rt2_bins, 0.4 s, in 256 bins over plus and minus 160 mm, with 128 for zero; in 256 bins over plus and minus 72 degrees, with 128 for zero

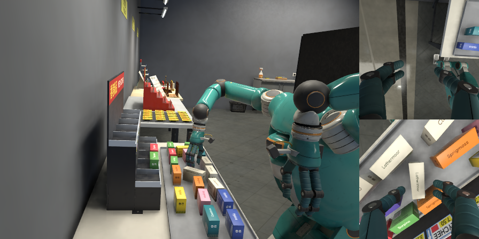R 417 -235 823, 6 9 -99, 60 80 11, 57, tips 0 -37 146, 12 36 147, -12 36 147. L 302 437 992, 0 0 -100, 1 -100 0, 62, tips 0 40 145, 12 -39 146, -12 -39 146. Base. Camera 638 997 1293, -11 -97 -21, -99 10 6

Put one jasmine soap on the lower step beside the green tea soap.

0 127 127 99 129 128 128 169 128 132 128 128 124 128 128 125 128 128 128 128 128 128 128 130 128 128 128 128 128 128 128 128 128 128 128 128
